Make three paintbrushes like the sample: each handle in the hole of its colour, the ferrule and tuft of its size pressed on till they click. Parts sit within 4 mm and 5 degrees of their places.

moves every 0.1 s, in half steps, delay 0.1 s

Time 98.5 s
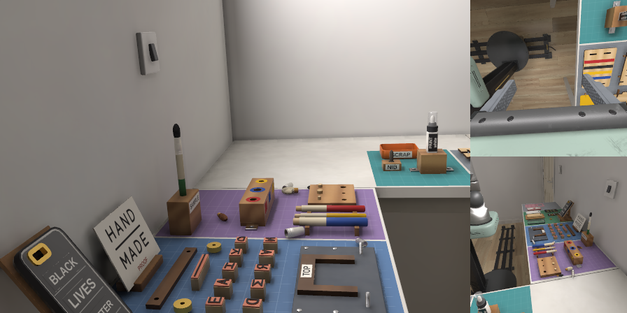C515 R631525472500600500519500598110e621437387

hold
R483498501
R456498502498500496500
R425496505499500492500
R401492508498500490500
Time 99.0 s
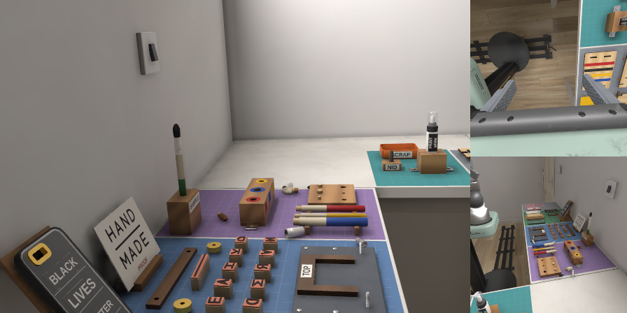C515 R622525472503600500519500598110e619438387

R389490508498500490500
R386494508498500490500
R384492507498500490500
R384492510498500490500
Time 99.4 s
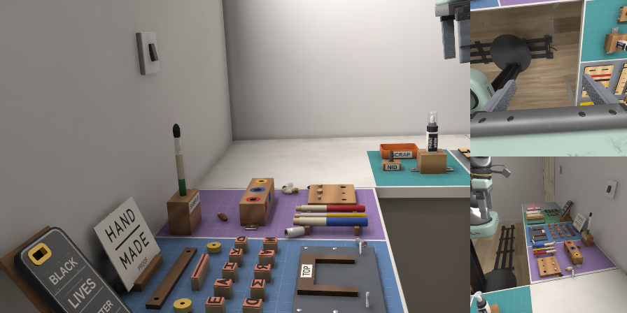C515 R597523474511599498519500598110e611439391

R384492510498500490500
R386492508499500489500
R387492507499500489500
R386492508498500490500
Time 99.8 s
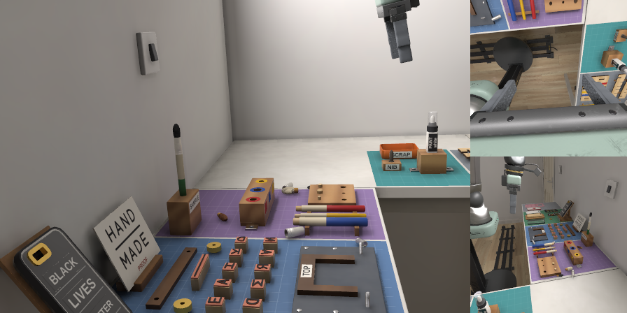C515 R571521476519598497519500598110e598445399

R386492508498500490500
R386494508498500490500
R386492508498498490500
R384492510498498490500
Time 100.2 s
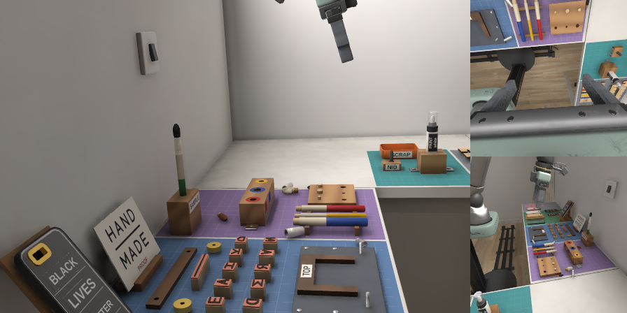C515 R546519478527596495519500598110e582456408

R403494507499500492500
R434498504500500494500
R466498503
R487500502
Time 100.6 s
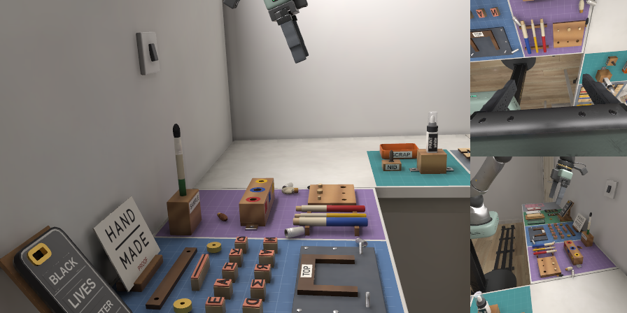C515 R530518479532595494519500598110e571468414

hold
hold
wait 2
R500500497 B500498500
R498500493 B500497500
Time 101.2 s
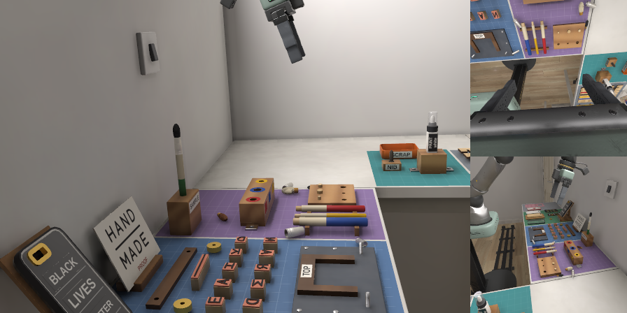C515 R530518479531595494519500598110e571468415

R498500490 B500495500
R498498487 B500494500
R497498485 B500492500
R497500482 B500491500
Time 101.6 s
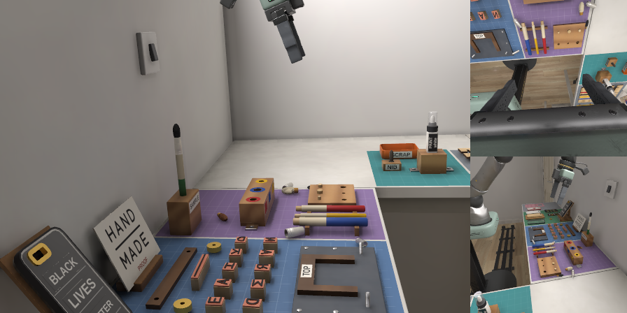C515 R530518479531595494519500598110e571466415

R495500481 B500490500
R495500478 B500489500
R495500475 B500487500
R495500472 B500486500
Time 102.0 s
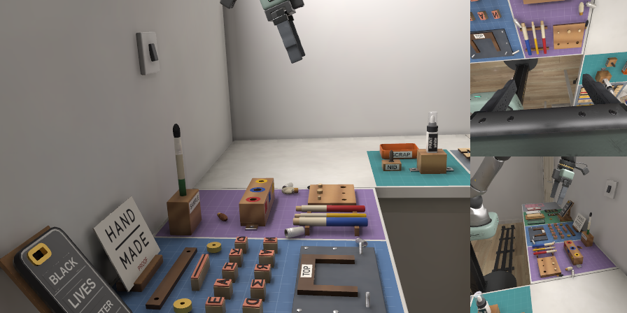C515 R530518479531595494519500598110e573463416

R493500474 B500486500
R493500471 B500485500
R495500469 B500484500
R495498469 B500484500
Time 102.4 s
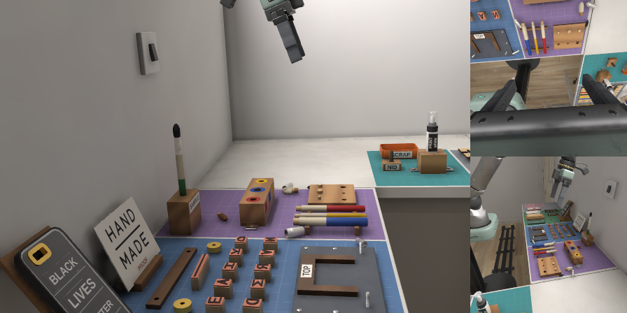C515 R529518479531595494519500598110e575460419

R495500469 B499484500
R493500468 B499484500
R495498469 B501484500
R493500468 B501484500
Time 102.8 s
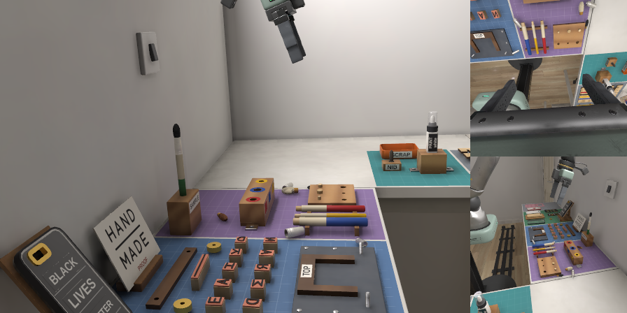C515 R530518479531595494519500598110e578457422

R493502468 B499484500
R495498469 B499485500
R493500471 B500486500
R492500472 B500486500
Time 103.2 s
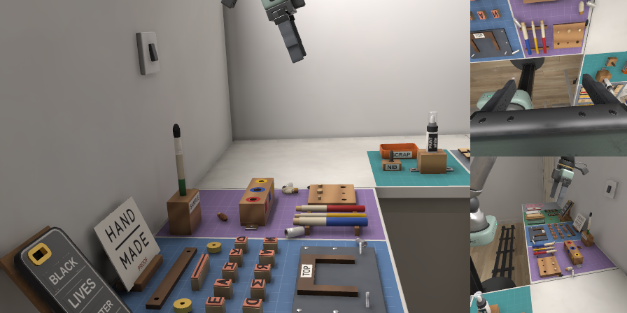C515 R530518479531595494519500598110e580455424

R497500476 B500487500
R497500479 B500488500
R495500478 B500489500
R495500481 B500491500
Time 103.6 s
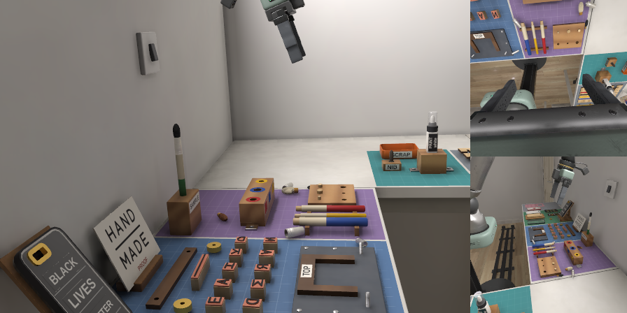C515 R530518479531595494519500598110e582453427

R497500485 B500492500
R498500487 B500493500
R498500490 B500495500
R498500493 B500497500
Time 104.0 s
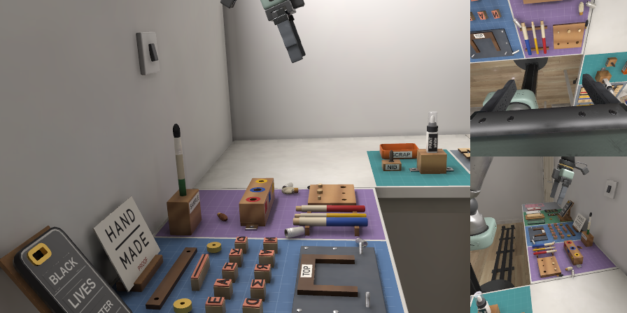C515 R530518479531595494519500598110e583453429

R500500494 B500498500
hold
hold
hold
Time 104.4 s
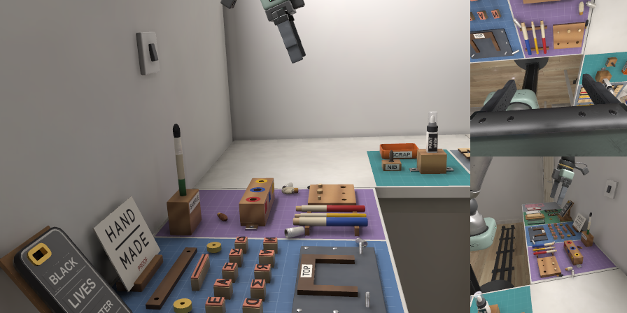C515 R530518479531595494519500598110e584452429

R510492495502500501500
R521490491502502504460
R534522484503504503460
R541566482503506497460
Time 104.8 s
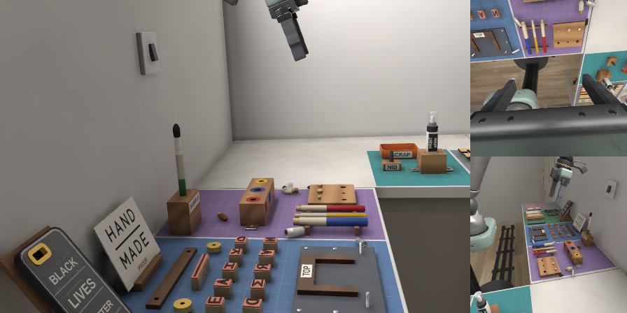C515 R533517478529595495520499598083e588449426

R533592483501504493460
R523600488498502490467
R515606492496500489500
R511608493496500489500
